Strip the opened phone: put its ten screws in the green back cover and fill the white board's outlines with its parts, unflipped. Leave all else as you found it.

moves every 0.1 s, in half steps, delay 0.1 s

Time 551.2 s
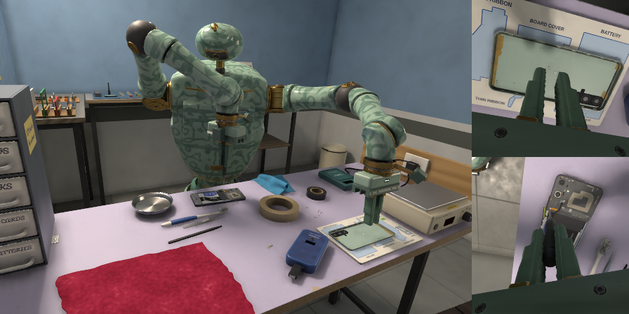C520 R496581454500600500577500436011e434492469 L587595401503599490412498453012e593527477

hold
R500504500
R500510500
R500510500
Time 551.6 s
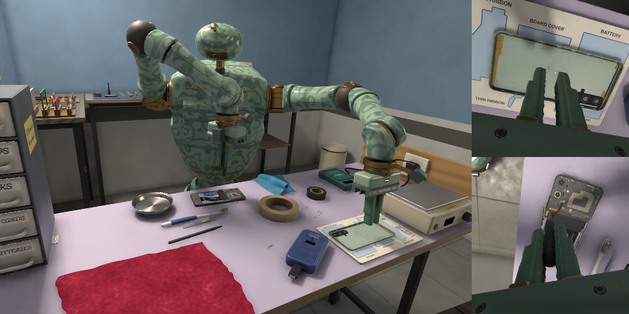C520 R496582454500600500577500436011e434492469 L587595401503599490412498453012e593527477

R500506503
R500502503
hold
hold
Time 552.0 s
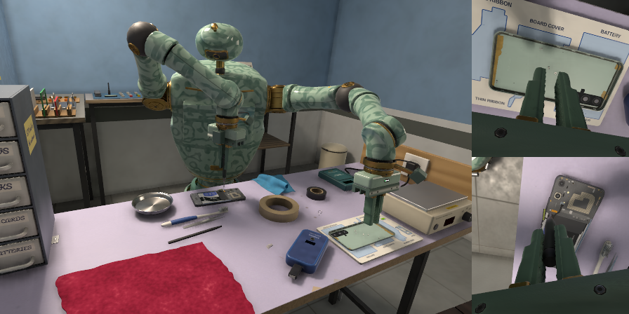C520 R496583454500600500577500436011e434493468 L587595401503599490412498453012e593527477

R500502500500484500500
R500502500500464500500
R500502500500444500500
R500502500500428500500
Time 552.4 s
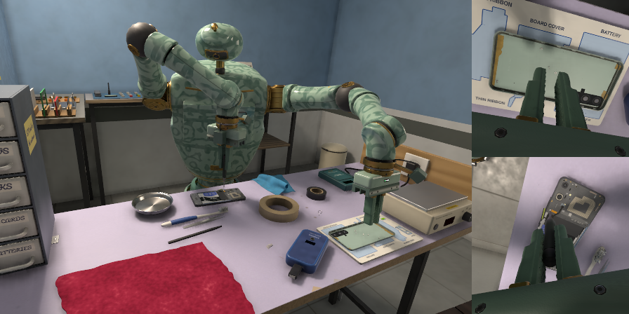C520 R496583454500600500587500451011e434494468 L587595401503599490412498453012e593527477

R501502501500412500500
R501502501501402501500
R501502501501398501500
R500502500500398500500e495508494
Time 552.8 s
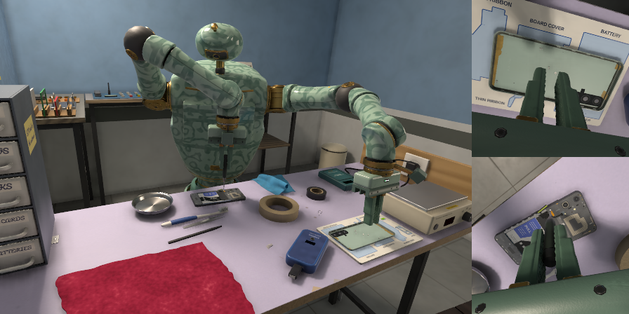C520 R496583454499600500599501516011e433496466 L587595401503599490412498453012e593528477

R499502501501398499500
R499500501503396500500
R501500501501396501500
R500500503500396500500
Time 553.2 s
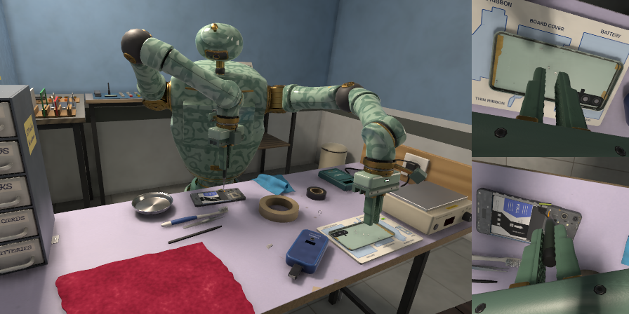C520 R496583454500600500559500581011e431498464 L587595401503599490412498453012e593528477

R500500503500398500500
R499500501501398501500
R500500500501398501500
R499500501501398501500e494504497
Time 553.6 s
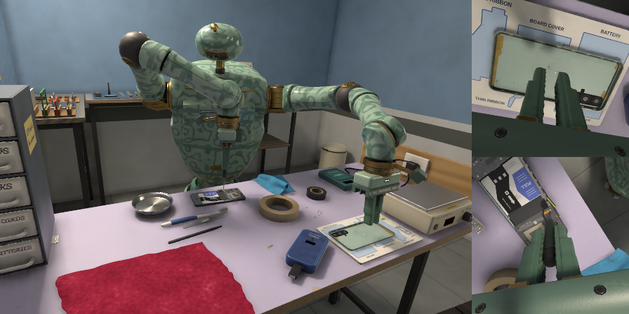C520 R496583454500600500486500599011e430500463 L587595401503599490412498453012e593527477

R500500503501398501500
R500500503501398501500
R499500501501398501500
R499500501503398500500
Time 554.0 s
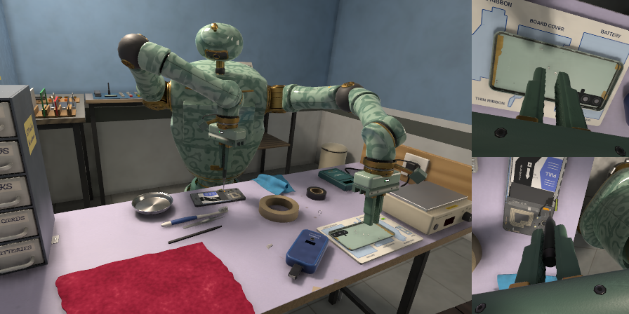C520 R496583454500600499421500561011e430501462 L587595401503599490412498453012e593527477

R499500501501400501500
R499500501501400501500
R499500501501398501500e500500500
R499500501501398501500
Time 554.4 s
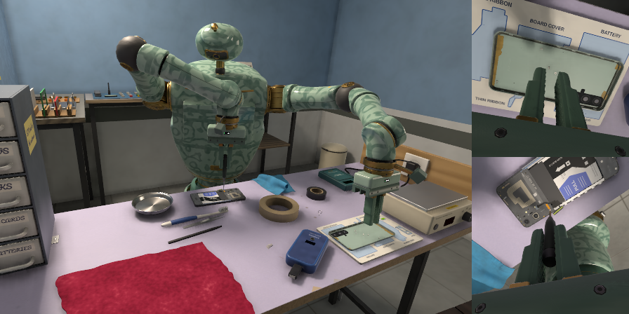C520 R496583454500600500401500489011e429503461 L587595401503599490412498453012e593527477

R499500501501398501500
R499500501501406501500
R500500500500442500500
R500500500500480500500
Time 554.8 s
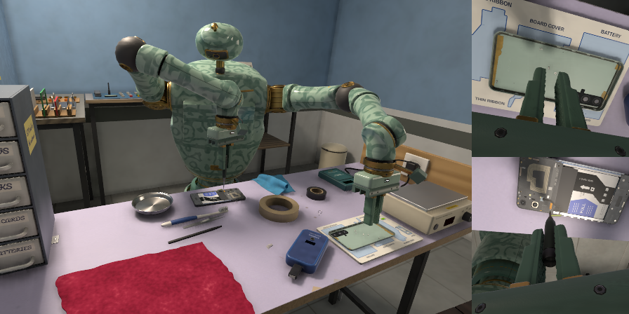C520 R496583454500600500432500427011e428503461 L587595401503599490412498453012e593527477

R500500500500496500500
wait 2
R499500501
R499498501
hold
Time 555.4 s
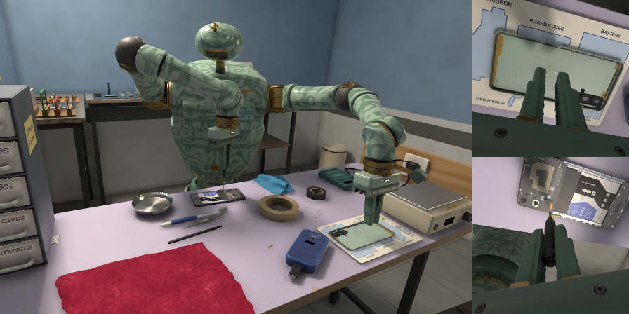C520 R496583454500600500435500424011e428504461 L587595401503599490412498453012e593527477

R499496501
hold
R501496501
R501496501
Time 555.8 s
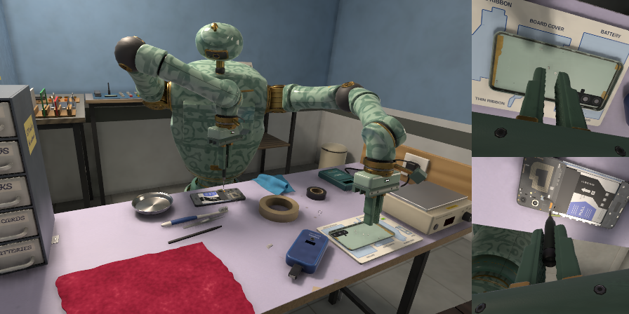C520 R495583454500600500435500424011e428503461 L587595401503599490412498453012e593527477

hold
R499496501
R499494501
R499492501
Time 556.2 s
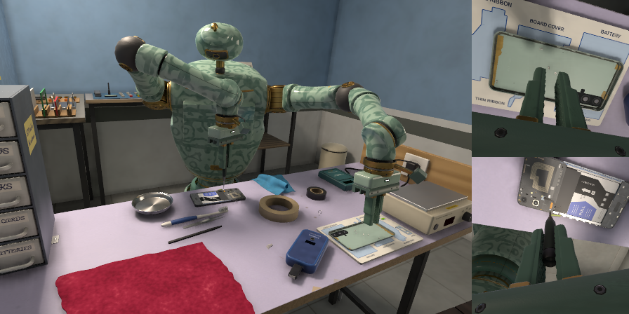C520 R495582454500600500435500424011e428503461 L587595401503599490412498453012e593527477

R499490501
R501490501
R501488501
R500488500
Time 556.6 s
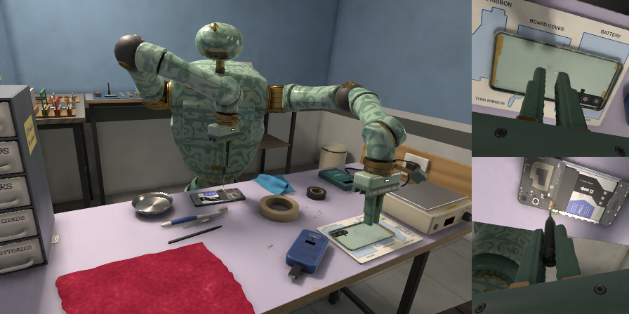C520 R495581454500600500435500424011e428502462 L587595401503599490412498453012e593527477

R499488501
R500490503
R501490501
R500494500
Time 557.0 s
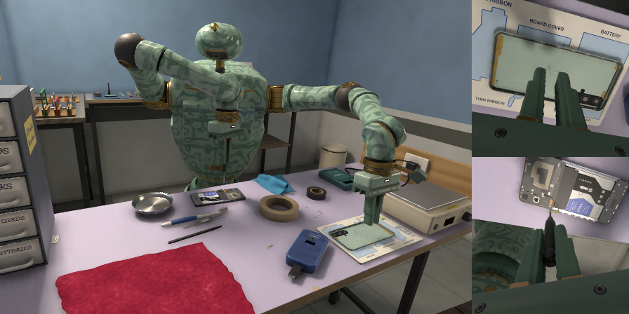C520 R495578454500600500435500424011e427501462 L587595401503599490412498453012e593527477

hold
hold
hold
R500502503500514500500
R500504503500532500500
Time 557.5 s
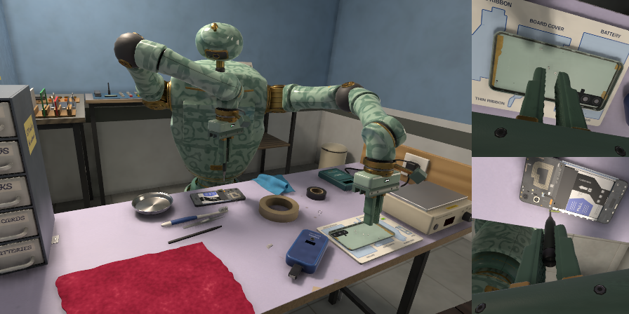C520 R495578454500600500435500424011e427501462 L587595401503599490412498453012e593527477

R500506503499564499500
R499506501499594499500e506496503
R500504500499606499500
R501500501499610499500
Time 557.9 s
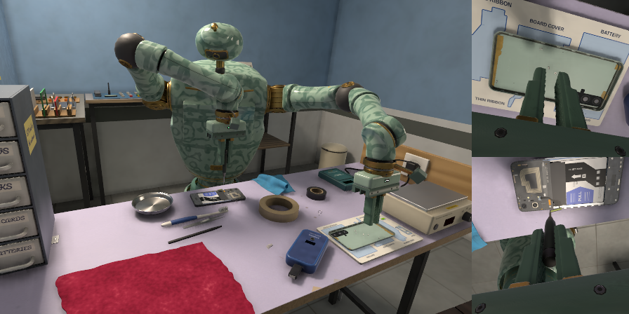C520 R495579454500600500408500461011e428501462 L587595401503599490412498453012e593527477

R500500503499610499500
R500502503499608499500e505490506
R501502501499610499500
R501500501499610499500
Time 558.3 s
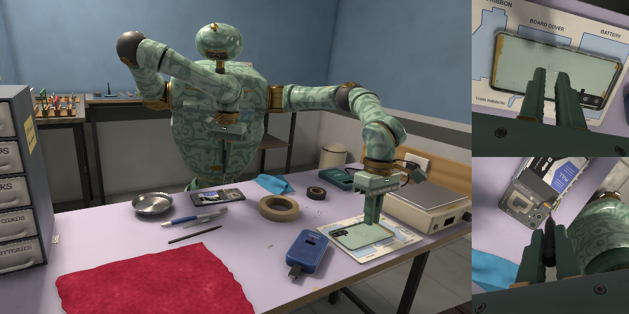C520 R496580454500600500409500541011e429500463 L587595401503599490412499453012e593527477

R500500500499610499500
R500500500499610499500
R500500500499608499500
R500500500499608499500e505488509
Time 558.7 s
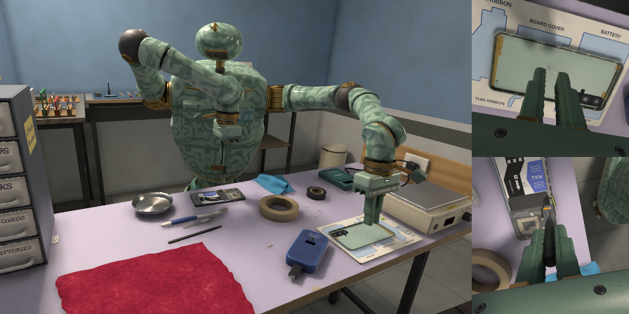C520 R496580454500600500470500595011e430498464 L587595401503599490412498453012e593527477

R499502501499610499500
R499502501499610499500
R499500501499610499500
R500500500499602499500
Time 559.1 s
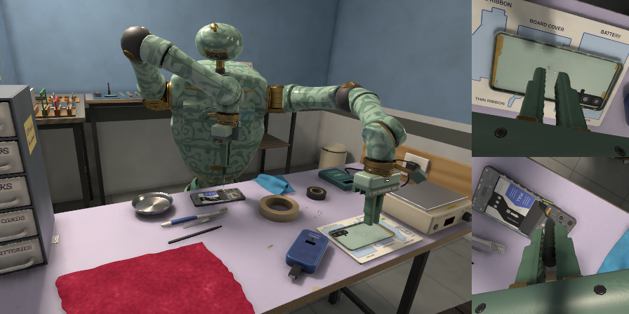C520 R496581454500600500550500587011e431496466 L587595401503599490412498453012e593527477

R500500500500564500500e507490507
R501498501500522500500
R500498503
hold
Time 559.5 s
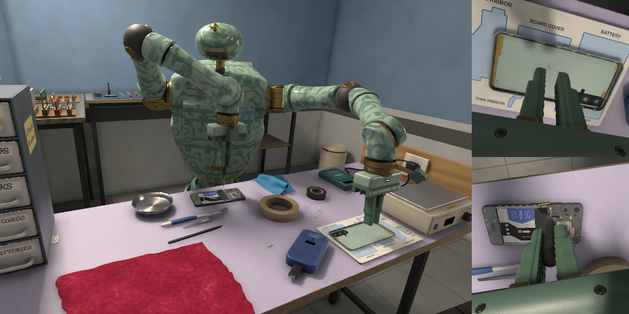C520 R496581454500600500585500552011e432495467 L587595401503599490412498453012e593527477

R499500501
R500504500
R500510500
R500510500
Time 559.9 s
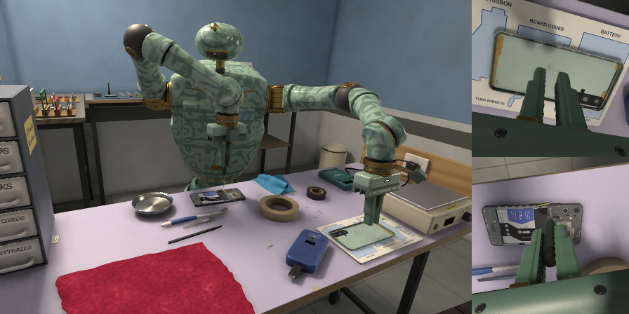C520 R496582454500600500585500553011e432495467 L587595401503599490412498453012e593527477

R500506500
R499502501
hold
hold
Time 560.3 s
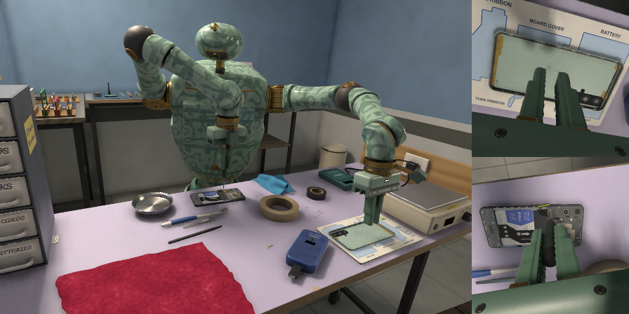C520 R496583454500600500585500553011e433496466 L587595401503599490412498453012e593527477

R501500501500484500500
R501502501500464500500
R500502503500444500500
R499502501501428501500
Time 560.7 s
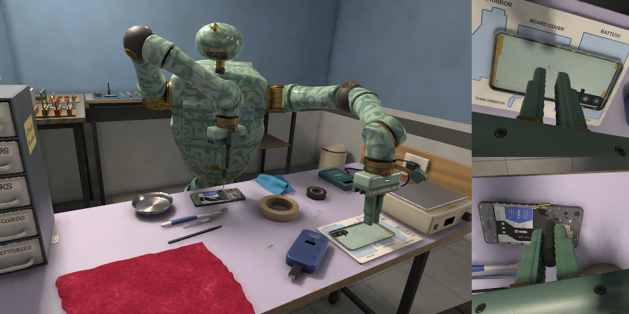C520 R496583454500600500577500563011e432496466 L587595401503599490412498453012e593527477

R499502501501414501500
R499502501501406501500
R500502503501404501500
R499502501501404501500
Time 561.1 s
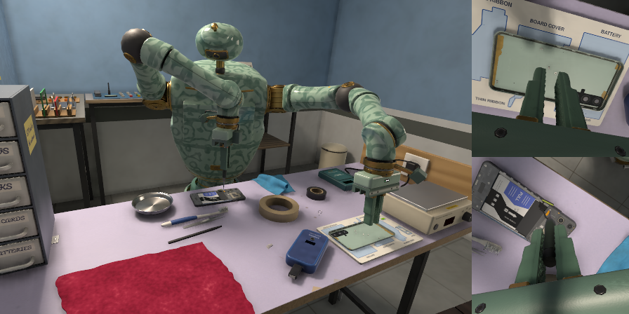C520 R496583454500600500526500597011e431498464 L587595401503599490412498453012e593527477

R499500501501402501500
R499500501501402501500e496502498
R499500501501402501500
R499500501501402501500
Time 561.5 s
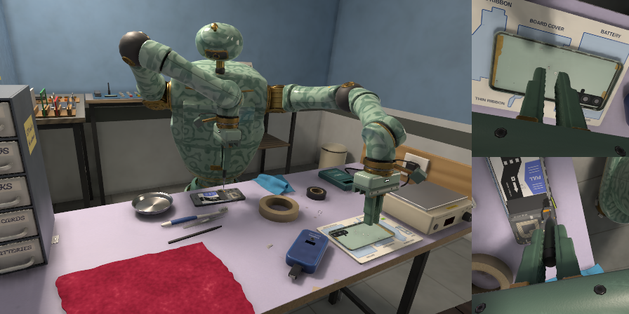C520 R496583454500600500455500589011e430500463 L587595401503599490412498453012e593527477

R499500501501402501500
R499500501500402500500
R499500501500404500500
R499500501501404501500
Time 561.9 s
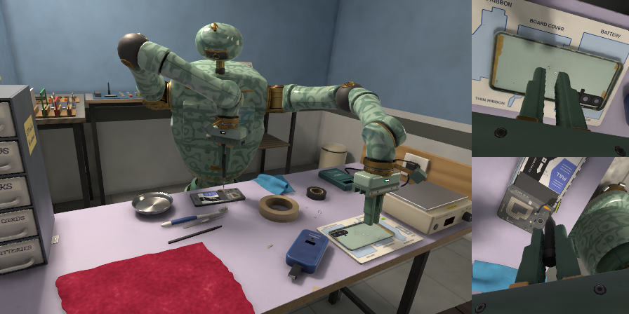C520 R496583454500600500406500535011e429501462 L587595401503599490412498453012e593527477

R500500500501404501500
R500500500501402501500
R499500501500402500500e500500500
R499500501500410500500
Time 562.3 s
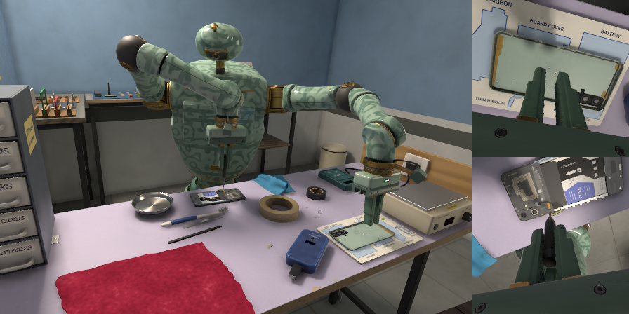C520 R496583454500600500407500463011e429503461 L587595401503599490412498453012e593527477

R500500500500444500500
R500500500
hold
hold
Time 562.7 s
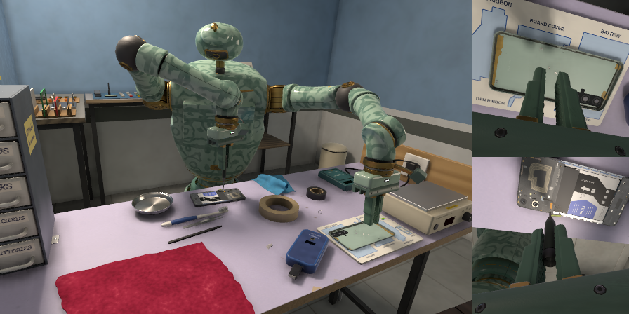C520 R495583454500600500431500428011e428503461 L587595401503599490412498453012e593527477

hold
R499498501
hold
R501496501
R501496501
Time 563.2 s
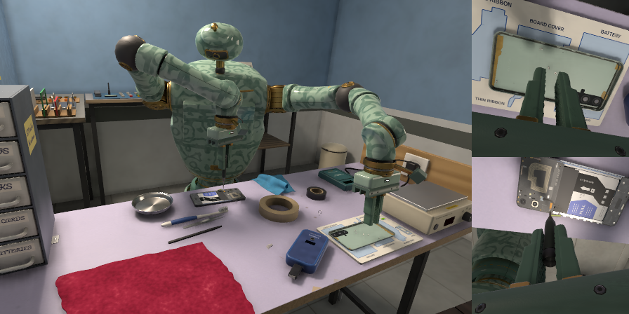C520 R495583454500600500431500428011e428503461 L587595401503599490412498453012e593527477

hold
R499496501
hold
R500494503
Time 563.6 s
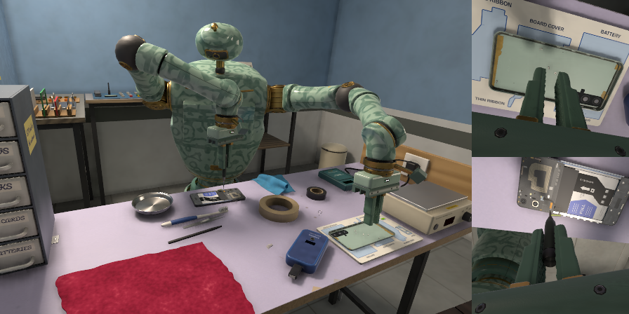C520 R495583454500600500431500428011e428503462 L587595401503599490412498453012e593527477

R501494501
R500494500
R499492501
R499488501
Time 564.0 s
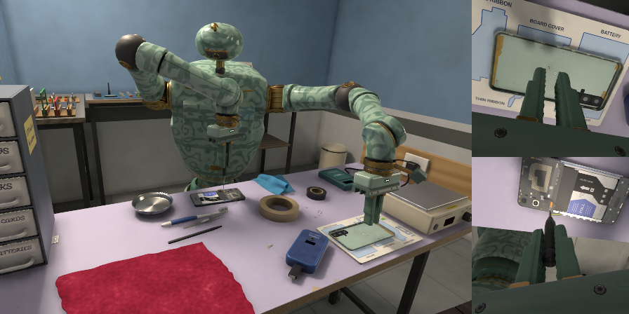C520 R495582454500600500431500428011e428502462 L587595401503599490412498453012e593527477

R500488503
R501488501
R500488500
R499488501
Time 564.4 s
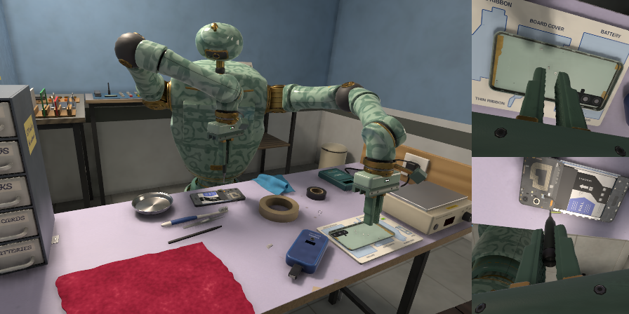C520 R496579454500600500431500428011e428501462 L587595401503599490412498453012e593527477

R499490501
hold
hold
hold
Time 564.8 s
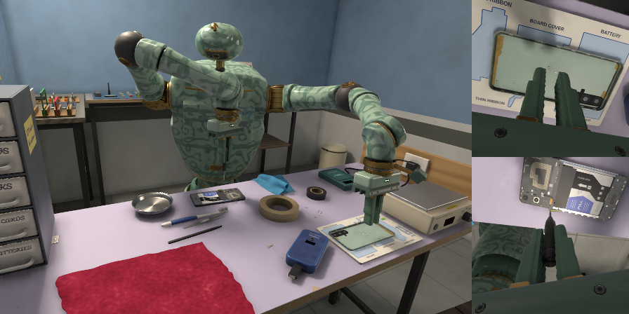C520 R495578454500600500431500428011e427500463 L587595401503599490412498453012e593527477

L496498504500500500503
L472498514506500503500
L444498527512500508495
L419498539519500512500
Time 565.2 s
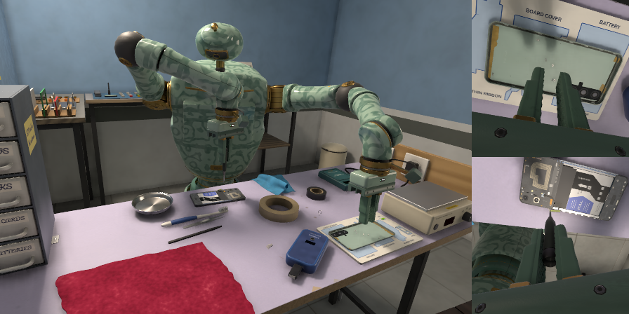C520 R495578454500600500431500428011e427500463 L583595403502600493412498453015e593527477

L404498547523500514500
L399498549525502512500
L399498549525502512500e473492482
L397498550526500514500e468492480
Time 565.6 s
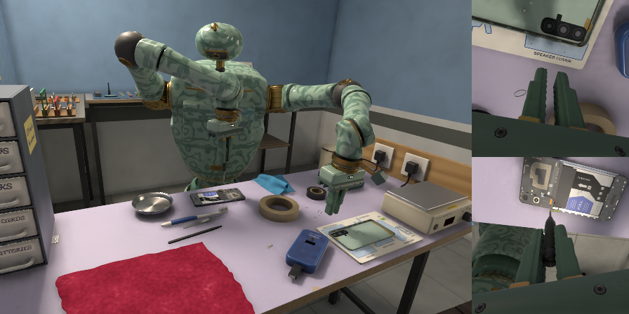C520 R495578454500600500431500428011e427500463 L563595413493599510412499453009e590525476

L399496549526500514500e470500482
L399496549526500514500
L397496550526500514500
L397496550525500515500
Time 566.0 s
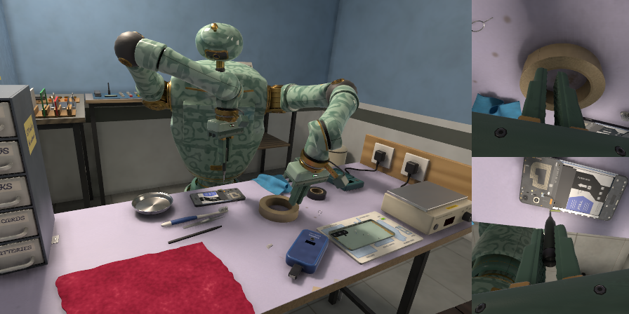C520 R495578454500600500431500428011e427500463 L541594424484594530412500453009e583525472

L400496548525500515500
L400496548525500515500
L400494548526500514500
L400494548526500514500
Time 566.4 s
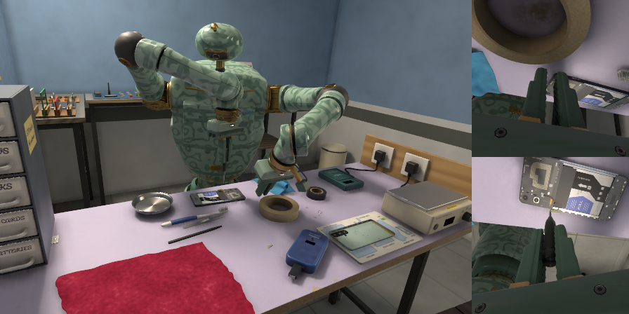C520 R495578454500600500431500428011e427500463 L519594435475585547412500453009e575529467

L403498548523500514500
L418512553518500511500
L437526555511500506500
L460526548504500504500
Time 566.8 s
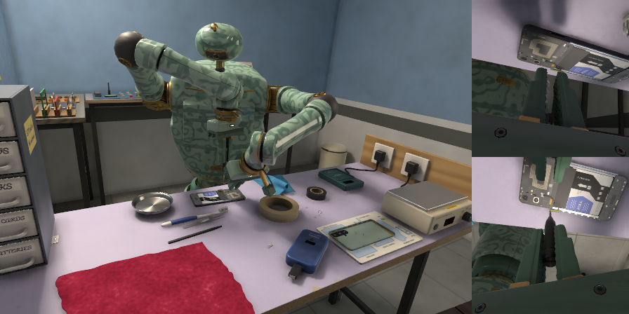C520 R495578454500600500431500428011e427500463 L500595446469574560412501453009e567535464

L477518537
L484510530
L488504525
L494500514
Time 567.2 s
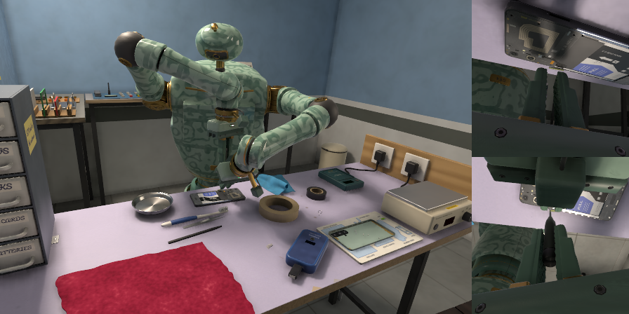C520 R495578454500600500431500428011e427500463 L495599454468573560412500453010e568539464

L498498504
hold
hold
L500500500500500500497
hold
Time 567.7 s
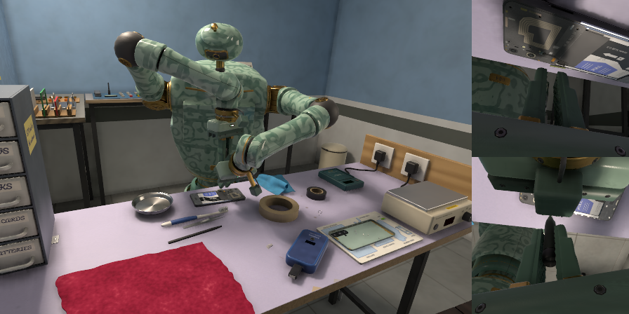C520 R495578454500600500431500428011e427500463 L495599455468573560412500453007e569539464

L499498501500500500497
hold
hold
hold
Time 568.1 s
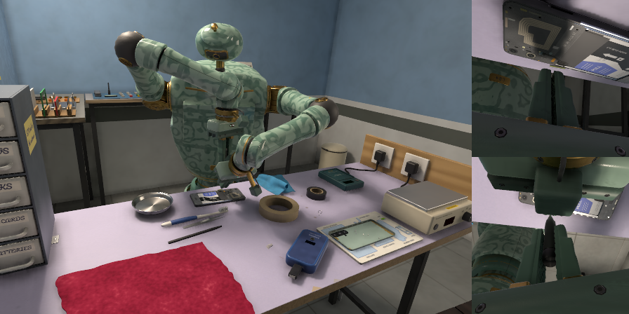C520 R495578454500600500431500428011e427500463 L495599455468573560412500453001e568539464

R501494501
R501490501 L499498501500500500509
R501482501
R501478501
R501486501500500500500 L501502501500500500509
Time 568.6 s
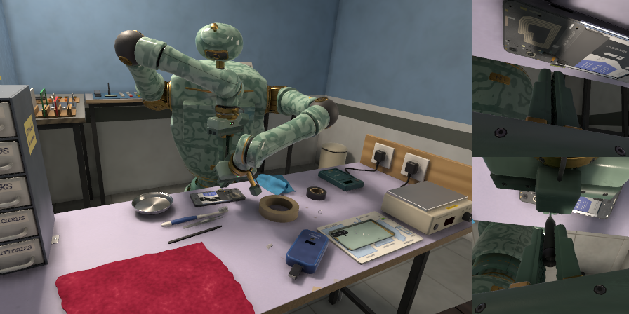C520 R495575454500600500431500428011e427499463 L494599455468573560412500453002e568539464

L501500501
R499498501
hold
hold
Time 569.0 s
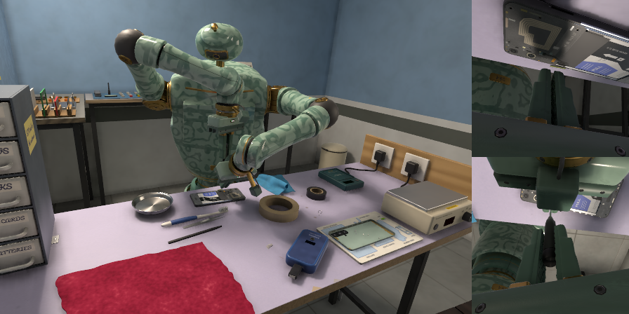C520 R495574454500600500431500428011e427499464 L495599455468573561412500453002e568539464

hold
L512478484
L527456464497500500500
L550450451493500495500
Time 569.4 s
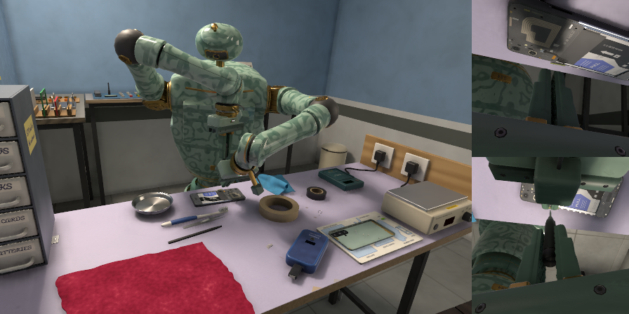C520 R495574454500600500431500428011e427499464 L496596452468573560412500453002e569538464

L570460447488500492500e514452509
L589480449479500489500
L600496452474500486500
L604504454472500485500
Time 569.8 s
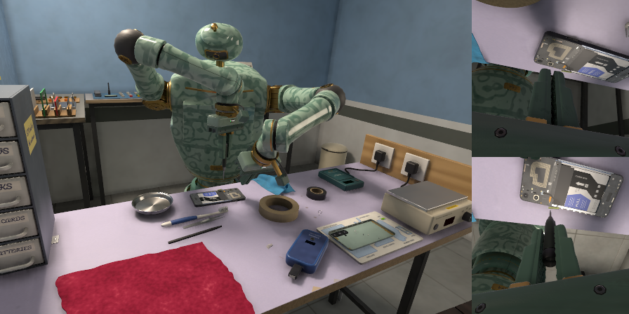C520 R495574454500600500431500428011e427499464 L513589441472582551412499453002e573529466

R500498500500504500500 L601506454474500483500
R496498498500528500500 L603504452474500483500
R492498497499558499500 L603504452472500485500
R487498495499584499500 L604504454472500485500
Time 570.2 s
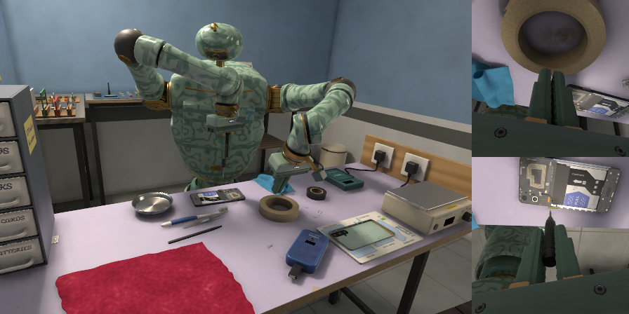C520 R495574453500600500421500439011e427499464 L535591430482593533412499453002e582524471

R485498492499600499500e493490507 L604504454472500485500
R483500491499606499500e494488508 L603502452472500485500
R486500491499608499500 L603502452472500485500
R486500491499610499500 L603502452472500485500
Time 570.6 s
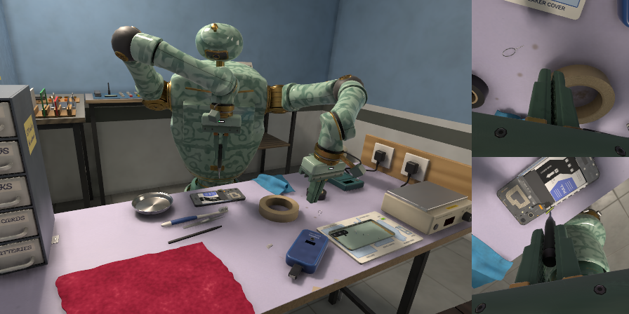C520 R492574452500600500400500509011e425497465 L558591419492599513412499453002e590522476

R483502491499608499500 L603508452472500485500
R483504491499608499500 L594526455478500488500
R485506492499608499500e495490507 L581542461485500492500
R485506492499608499500e497488508 L558548472492500494500
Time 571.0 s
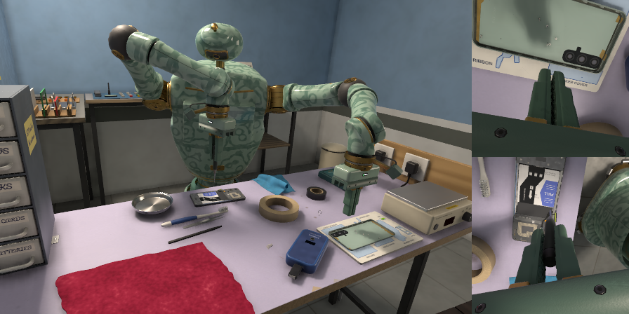C520 R488575449500600500440500580011e422496466 L579596408500600496411499454002e595524480

R485504492500608500500e497492506 L533540483
R483506491499610499500e497494506 L513522494
R483506491499608499500e495492507 L503506497
R485504492499608499500 L500500500
